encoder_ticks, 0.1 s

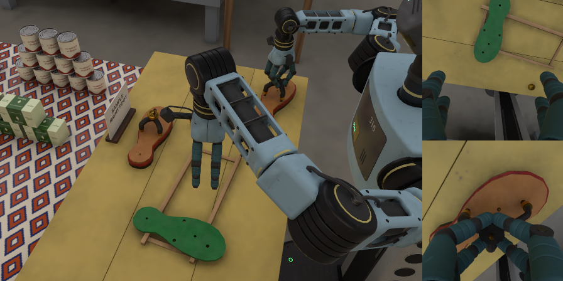R joints 111 119 -112 128 -97 93 -18, 272 -447 82, -3 6 -100, -87 -49 0, 0, tips 19 -6 128, 19 6 128, -19 12 131, -19 -14 131. L joints 124 32 -99 88 -62 100 -34, 467 127 321, 0 0 -100, 0 -100 0, 112, tips 19 66 131, 19 -66 131, -19 -66 131, -19 66 131. Torso joints 674. Base. Camera 430 671 957, 4 -68 -73, -100 -8 2
3306,3399,768,3506,946,3112,1842,0,19,-6,128,19,6,128,-19,12,131,-19,-14,131,3457,2416,918,3047,1344,3189,1657,112,19,66,131,19,-66,131,-19,-66,131,-19,66,131,674,0,0,2048

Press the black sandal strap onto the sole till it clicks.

3297,3397,752,3502,935,3090,1841,0,18,4,123,19,-12,118,-19,-13,117,-19,12,117,3457,2416,918,3047,1344,3189,1657,112,19,66,131,19,-66,131,-19,-66,131,-19,66,131,674,0,0,2048
